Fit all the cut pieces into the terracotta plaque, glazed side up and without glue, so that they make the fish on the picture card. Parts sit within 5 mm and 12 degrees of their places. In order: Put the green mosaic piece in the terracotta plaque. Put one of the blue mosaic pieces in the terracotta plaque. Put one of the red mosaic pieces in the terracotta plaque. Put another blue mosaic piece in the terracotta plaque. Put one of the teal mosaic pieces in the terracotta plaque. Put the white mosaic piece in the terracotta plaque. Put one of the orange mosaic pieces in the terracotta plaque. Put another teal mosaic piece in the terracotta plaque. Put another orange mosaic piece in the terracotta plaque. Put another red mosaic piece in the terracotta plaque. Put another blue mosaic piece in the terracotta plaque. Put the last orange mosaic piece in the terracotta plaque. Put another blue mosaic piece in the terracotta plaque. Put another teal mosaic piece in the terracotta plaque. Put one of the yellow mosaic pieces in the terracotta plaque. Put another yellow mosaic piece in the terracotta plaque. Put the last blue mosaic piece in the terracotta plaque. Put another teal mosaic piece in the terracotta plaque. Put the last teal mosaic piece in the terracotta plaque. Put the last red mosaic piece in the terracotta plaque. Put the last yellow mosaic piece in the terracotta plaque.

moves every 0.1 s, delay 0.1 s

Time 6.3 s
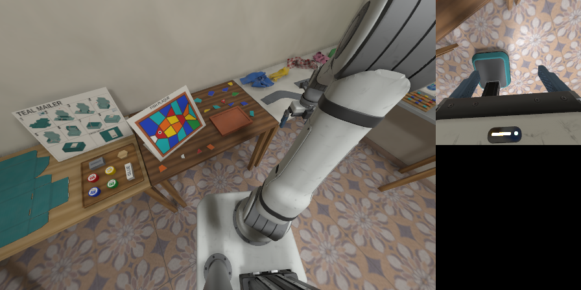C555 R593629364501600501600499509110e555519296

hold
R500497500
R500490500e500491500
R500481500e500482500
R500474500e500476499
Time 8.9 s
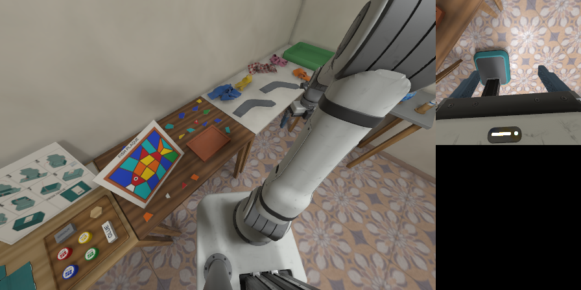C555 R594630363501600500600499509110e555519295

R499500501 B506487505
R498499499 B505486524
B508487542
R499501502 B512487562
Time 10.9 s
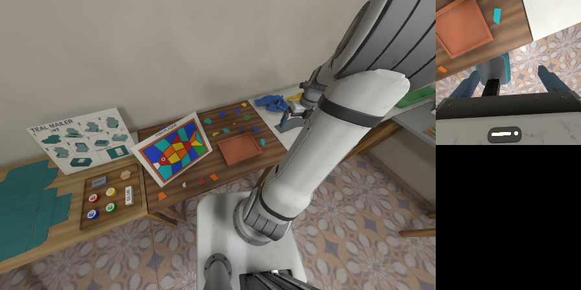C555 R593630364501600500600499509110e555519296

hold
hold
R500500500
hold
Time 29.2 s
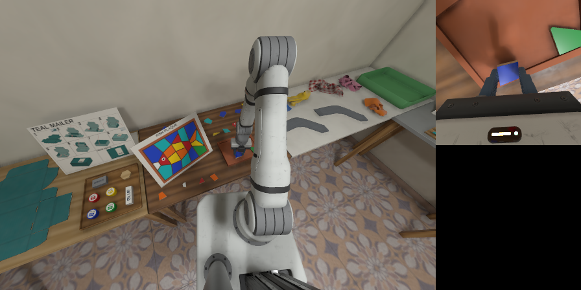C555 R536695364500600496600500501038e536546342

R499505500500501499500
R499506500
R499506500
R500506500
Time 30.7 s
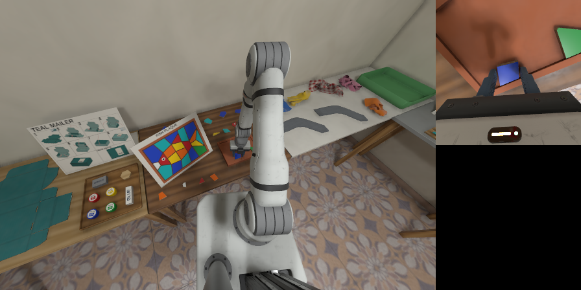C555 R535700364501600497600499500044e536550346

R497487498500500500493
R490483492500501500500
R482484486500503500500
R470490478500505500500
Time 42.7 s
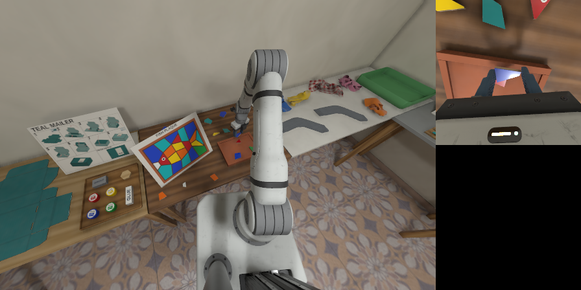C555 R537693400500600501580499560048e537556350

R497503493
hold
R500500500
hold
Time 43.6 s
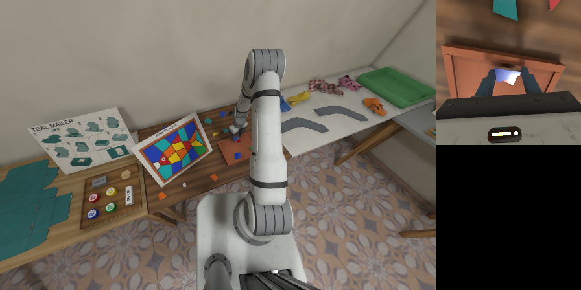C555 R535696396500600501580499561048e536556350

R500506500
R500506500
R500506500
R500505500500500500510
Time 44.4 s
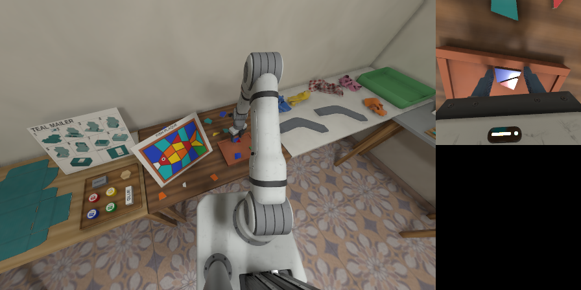C555 R535700396500600501580499560054e536559352

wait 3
R499494500
R498487502500499500496
R493483509500498500500
R487485517500497500500
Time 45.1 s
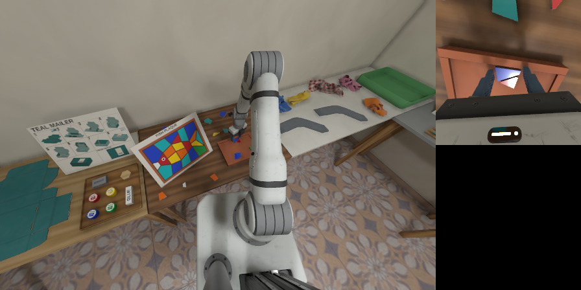C555 R534697396500600501580499560052e536557350

R479491529500496500500
R474498536500495500500
R474505537500495500500
R478510532500496500500
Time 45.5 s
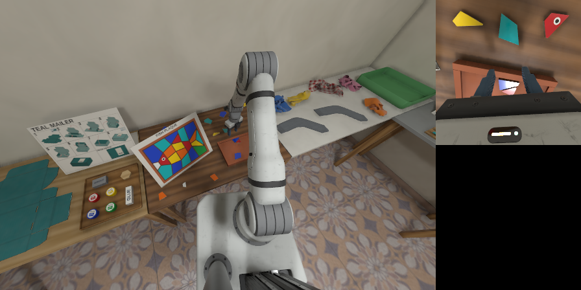C555 R527693407500600501577499564050e531559352

R484510523500497500500
R490507514
R495503506
hold
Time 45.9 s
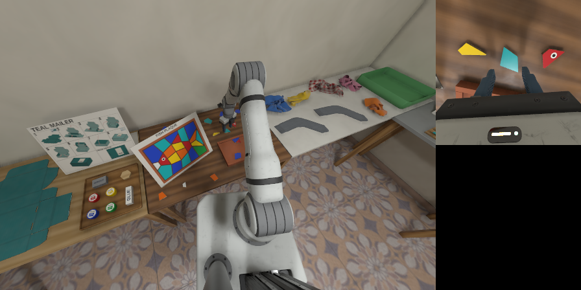C555 R520697417501600500574499568050e527568356

hold
hold
R501507500
R502514500
R502518500500499500500
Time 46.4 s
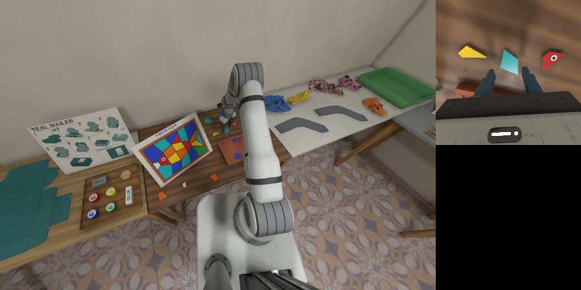C555 R519699417500600501574499568050e527570357

R501516500
R500511500
R500506500500500500486
hold
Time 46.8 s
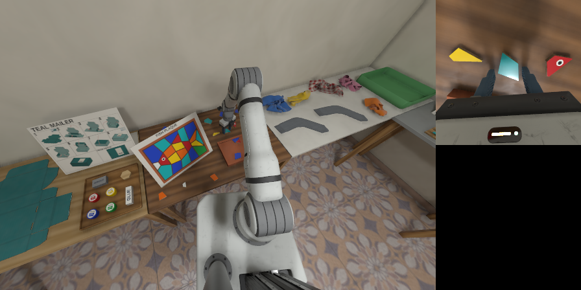C555 R520705417500600501573499568050e527573359

R499500501
R499499501
hold
hold
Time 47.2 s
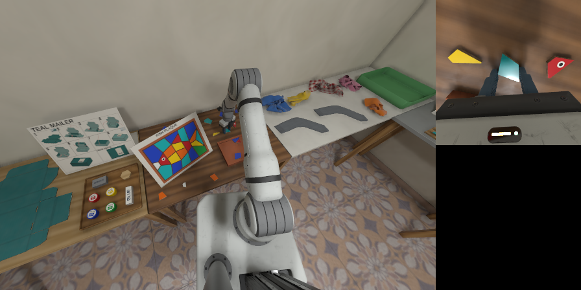C555 R520705418500600501573499568039e527574359

R500500500501500500496
hold
hold
hold
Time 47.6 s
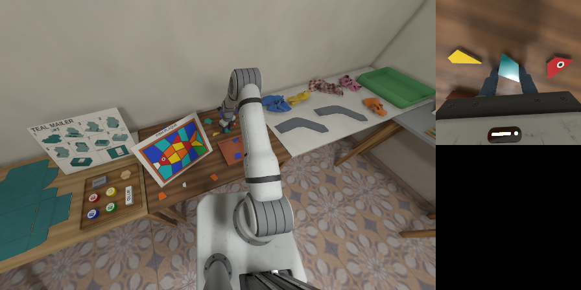C555 R520705418500600502573499568039e527574359

R500499499
hold
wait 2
R500492500
R501483500
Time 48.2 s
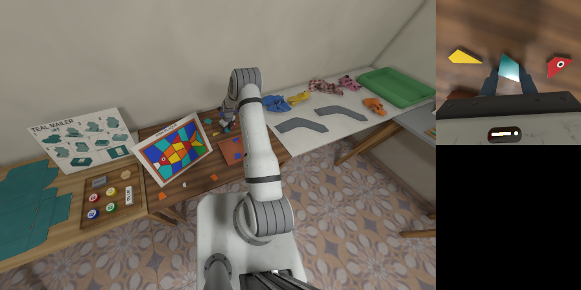C555 R520705417500600501573499568039e527573359

R501476498500499500500
R503475494499496500500
R507477487499488500500
R513482478500480500500
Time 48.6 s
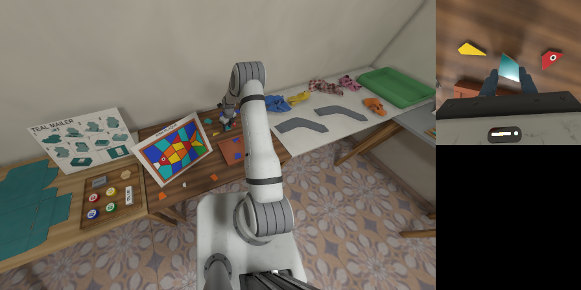C555 R520695416500600501570499571039e527567356

R519490467500471500500
R523496459499465500500
R524499456499461500500
R525500456500460500500
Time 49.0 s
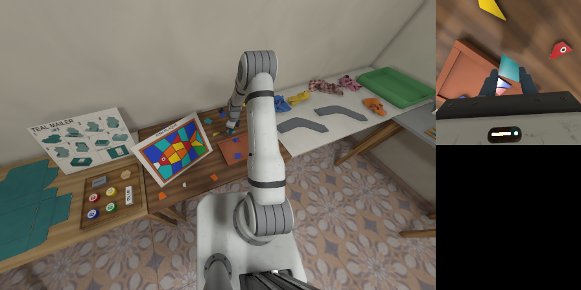C555 R528692403500600501535499594039e531557350

R525500456500460500500
R525500456499461500500
R524499456499461500500
R524500457500461500500
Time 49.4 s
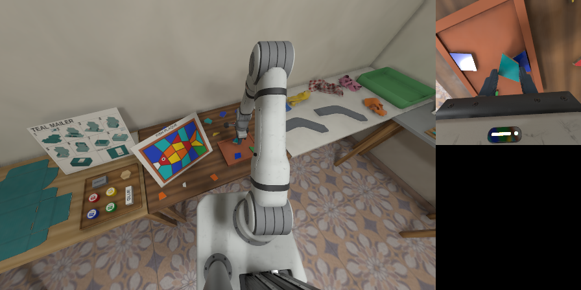C555 R538692385500600501480499598039e538550345

R521504462500466500500
R517507470500473500500
R511508479499481500500
R507506487499488500500
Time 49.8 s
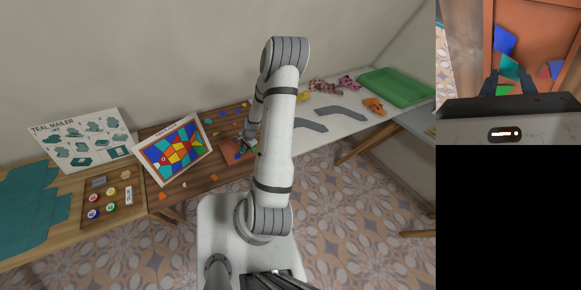C555 R546694371500600501440499580039e544546342

R503503494
hold
hold
hold
R500502500
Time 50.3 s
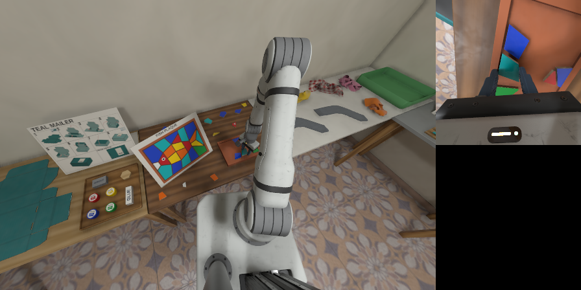C555 R547695368500600500435500576039e545547342

R500504500
R500506500
R500506500
R500506500
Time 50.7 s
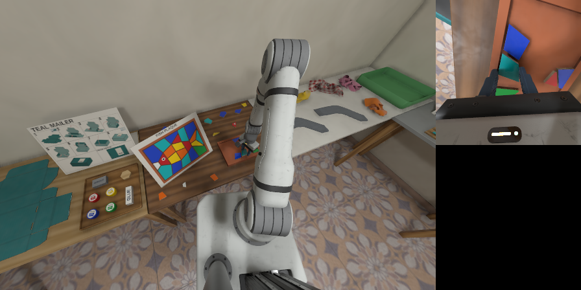C555 R547697369500600500435500576039e545548343

R500506500
R500506500501499500510
R500505500501499500506
R500502499500500500500
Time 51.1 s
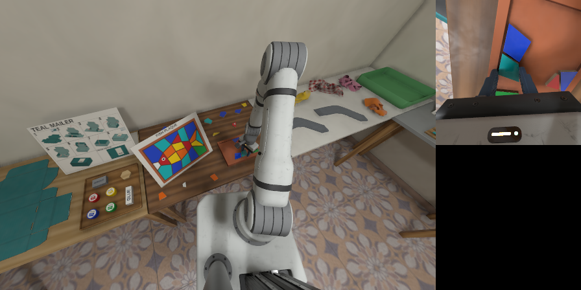C555 R547699369500600501434499575039e545550345

R500500500
R500500500500500500500
hold
hold
hold
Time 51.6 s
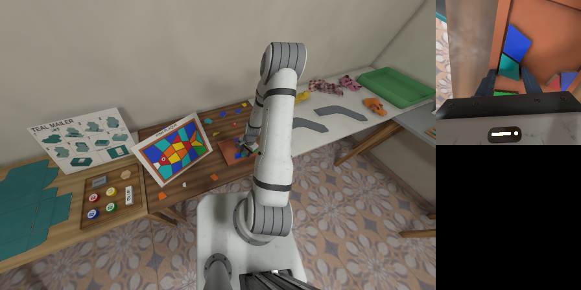C555 R547700369500600501434499575046e545551346

hold
hold
R499493500
R497487498500499500482
R490484494500496500500
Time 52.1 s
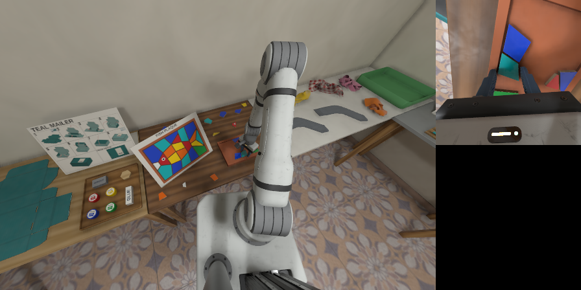C555 R547698369500600501434499575040e545550345

R480485489500493500500
R468490484500489500500
R458496478500485500500
R450500473500482500500
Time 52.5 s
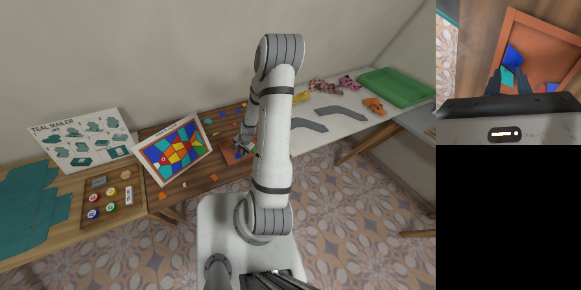C555 R538693364500600501426499567027e539544341

R446500471500481500500
R445500470500481500500
R445500470499481500500
R444500471499480500500
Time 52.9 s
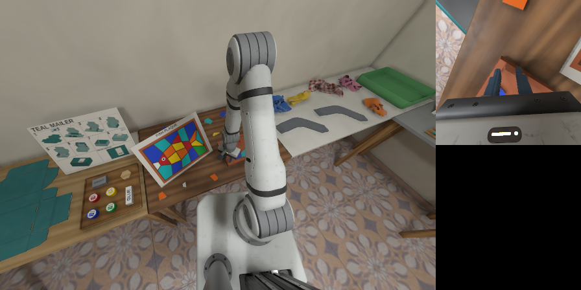C555 R516693352500600501411500545027e522543337

R444499471499480500500
R444499470500480500500
R444499470501481500500
R444500471501481501500
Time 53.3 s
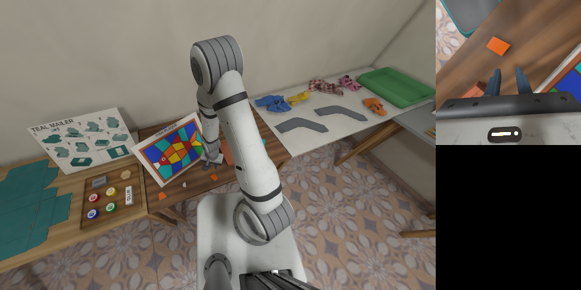C555 R493693340500600500402500519027e503542329

R443500471501481501500
R444501470500480501500
R444501471500481500500
R452506474500483500500
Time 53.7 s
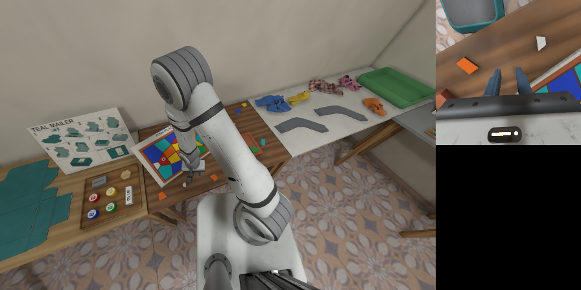C555 R471693328500600501400500492027e487543316

R461510479500487501500
R474510486499491501500
R483507492500495501500
R492504496500497500500
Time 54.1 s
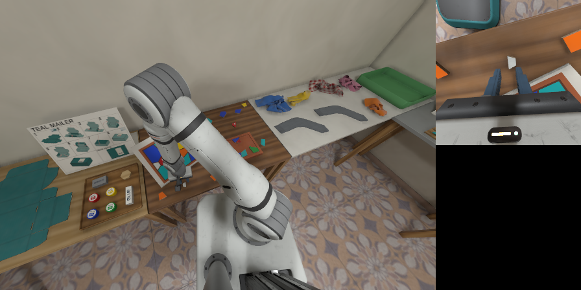C555 R457696320500600501403500475027e476547308

hold
hold
hold
hold
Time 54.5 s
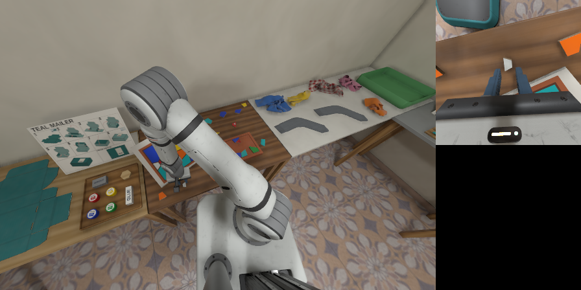C555 R455697319500600501404500473027e474548307

R500507500
R500514501
R500518501
R500516501
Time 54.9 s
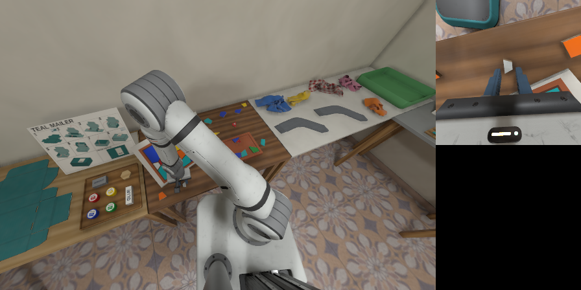C555 R455701320500600501404500474027e472550308

R500511500
R500505500500501500486
hold
R500500501
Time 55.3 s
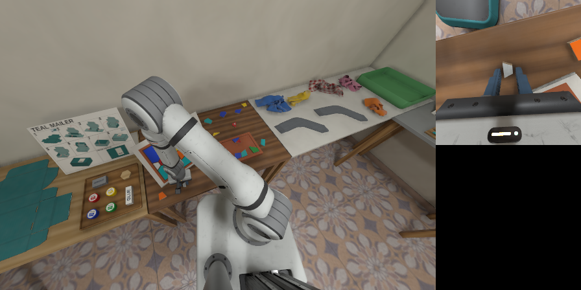C555 R455705320500600501403500474022e470554310

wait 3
R500500500500500500496
hold
hold
R500492500
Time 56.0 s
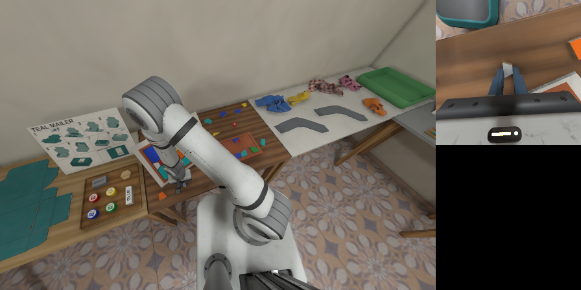C555 R455705320500600501403500474016e470555310

R500483500
R502476501500502501500
R504475502500505500500
R510478507500513500500
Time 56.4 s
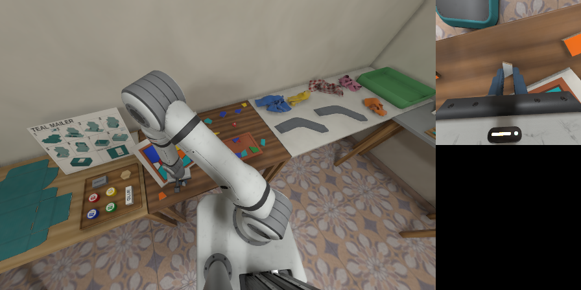C555 R455698320499600501403499476016e475547308

R517483513500522500500
R525491520500533500500
R530497524500541500500
R532500525500544500500
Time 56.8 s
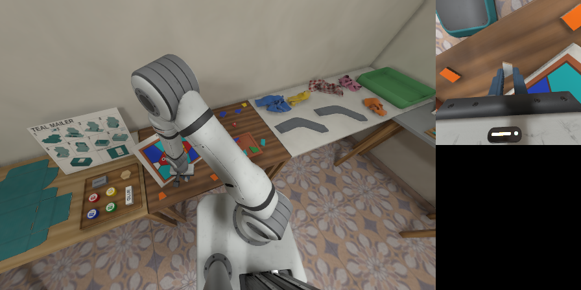C555 R461692325499600501400499504016e481543310

R532500525500545500500
R532499526500544500500
R532500526500544500500
R533500526500545500500
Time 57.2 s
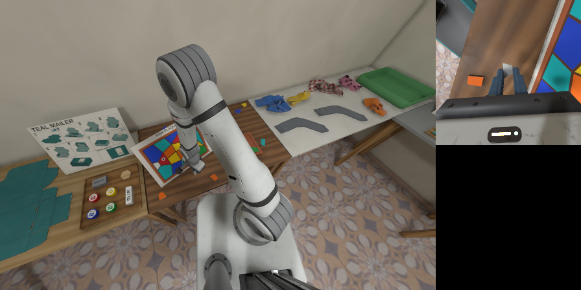C555 R474692335499600501421499562016e490543319

R533500525500545500500
R533500525500544500500
R532500526500544500500
R532500526500545500500
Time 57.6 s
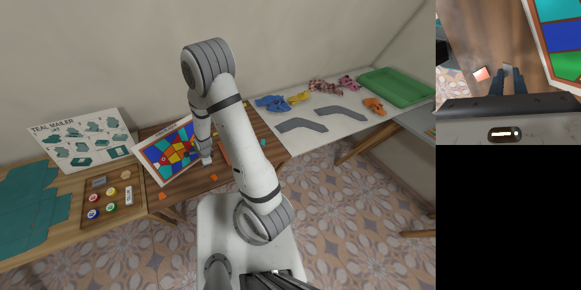C555 R488692346499600501473499596016e500543327

R532500526500545500500
R532500525500545500500
R532500525500544500500
R532500525499544500500
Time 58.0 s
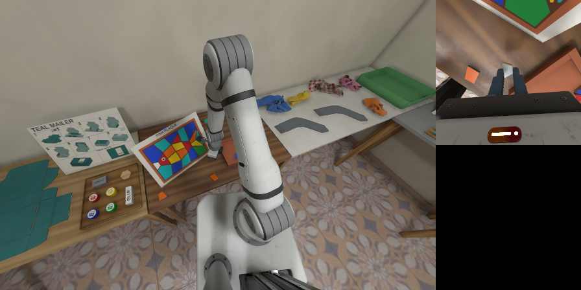C555 R502692358499600501542499591016e513544335

R532501525499544500500
R528504522500538499500
R522507517500531499500
R514507512500521499500
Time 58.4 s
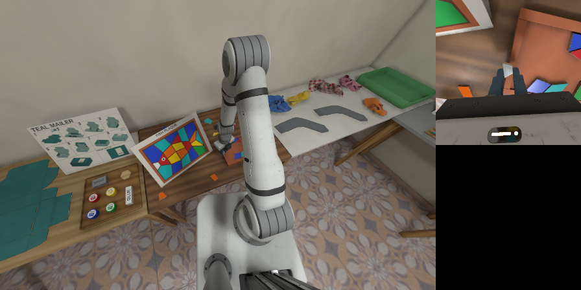C555 R513693366499600500582501558016e520545339

R509505507500513500500
R504502504
R501501501501502500500
R500500500
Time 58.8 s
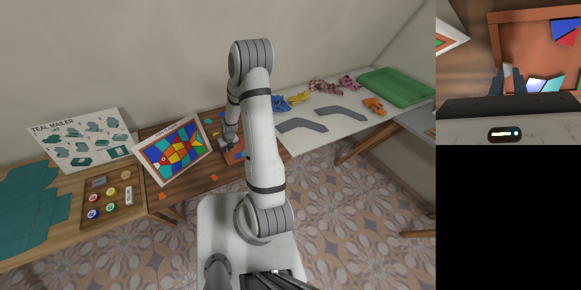C555 R518695370499600501592500539016e524548342

hold
hold
R500501499
R500503499
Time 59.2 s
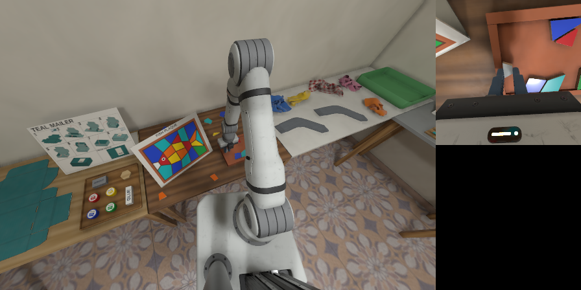C555 R518695370500600501592500539016e524548342

R500505498
R500506499
R500506499
R500506500
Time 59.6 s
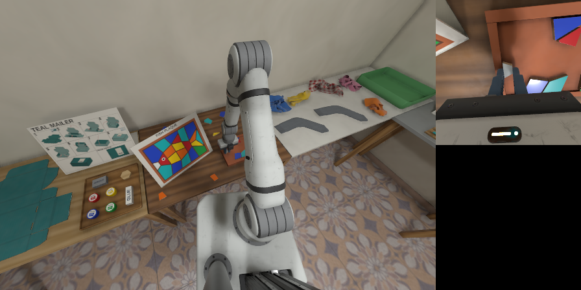C555 R518698369500600501592500539016e523550343

R500506500500501500500
R500505500500501500510
R500503500500500500506
hold
